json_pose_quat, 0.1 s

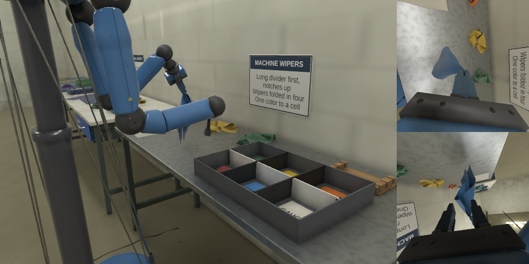R 470 -32 211, 24 90 -37, -97 26 0, 38. L 502 171 302, 50 24 -83, 85 -30 43, 2. Base. Camera -181 -1093 512, 49 82 -29, 85 -53 -5
{"right": {"position": [0.470, -0.032, 0.211], "rotation": [0.444, -0.504, 0.658, 0.340], "gripper": 0.038}, "left": {"position": [0.502, 0.171, 0.302], "rotation": [0.062, 0.756, 0.586, 0.285], "gripper": 0.002}, "base": [0.000, 0.000, 0.000]}

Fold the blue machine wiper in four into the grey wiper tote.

{"left": {"gripper": 0.000}}
